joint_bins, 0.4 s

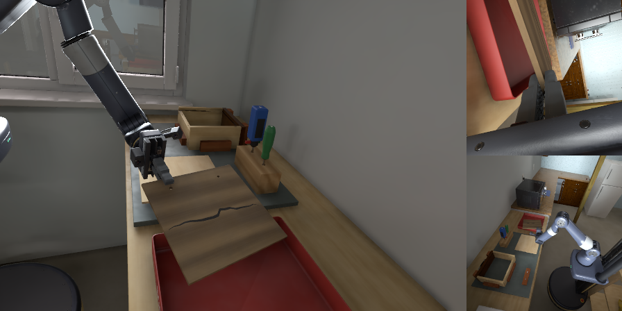R joints 7 62 87 76 -67 60, 571 -268 130, 27 -94 -22, 6 -21 98, 6. Torso joints 591. Base. Camera 502 -755 454, 36 82 -44, 93 -34 14

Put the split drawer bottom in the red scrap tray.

139 136 100 148 129 102 0 128 128 128 128
